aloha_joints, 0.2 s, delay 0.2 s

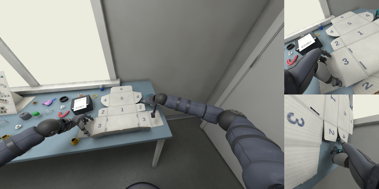R joints 64 36 -79 93 33 -57 3, 640 -150 9, 40 -42 -82, 62 78 -9, 0, tips 30 83 87, 27 143 97, 5 41 64, -10 37 59, -21 38 55. L joints 27 72 -45 118 49 -46 58, 489 282 15, 3 -31 -95, -100 -6 -1, 65, tips 17 9 124, 16 -97 126, 6 -44 64, -10 -43 57, -22 -42 52. Torso joints 630. Base. Camera 130 -11 551, 76 -8 -65, -10 -99 0
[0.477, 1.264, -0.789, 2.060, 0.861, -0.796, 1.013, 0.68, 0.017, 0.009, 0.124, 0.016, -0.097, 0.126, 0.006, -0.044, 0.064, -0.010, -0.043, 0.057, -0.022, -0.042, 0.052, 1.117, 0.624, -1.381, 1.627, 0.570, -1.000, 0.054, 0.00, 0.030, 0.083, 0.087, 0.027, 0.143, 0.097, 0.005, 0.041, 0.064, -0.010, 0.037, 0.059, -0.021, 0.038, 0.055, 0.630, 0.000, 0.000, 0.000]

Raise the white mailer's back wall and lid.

[0.445, 1.238, -0.809, 2.034, 0.808, -0.774, 1.028, 0.52, 0.015, -0.001, 0.126, 0.015, -0.092, 0.127, 0.006, -0.044, 0.066, -0.010, -0.042, 0.058, -0.021, -0.041, 0.053, 1.116, 0.609, -1.358, 1.519, 0.718, -0.772, -0.089, 0.00, 0.030, 0.083, 0.087, 0.027, 0.144, 0.096, 0.005, 0.041, 0.064, -0.010, 0.038, 0.059, -0.021, 0.038, 0.056, 0.629, 0.000, 0.000, 0.000]
